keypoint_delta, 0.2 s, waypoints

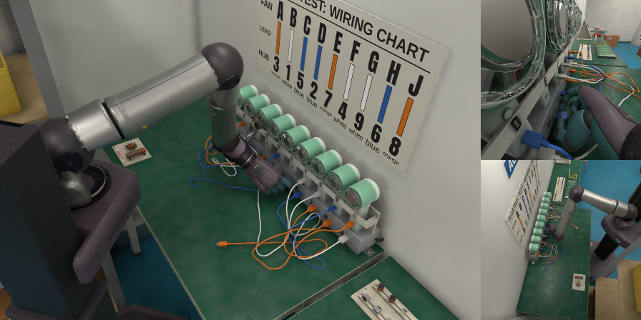R 146 882 901, 56 78 27, 50 -6 -86, 3, tips 17 34 106, 22 59 109, 6 45 63, -10 43 56, -22 42 51. Base. Camera 901, 1 66 75, 100 -1 0

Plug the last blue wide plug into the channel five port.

R501499503502500496498500504t503517490i500482489m500500500r500500500l500500500 B500500500
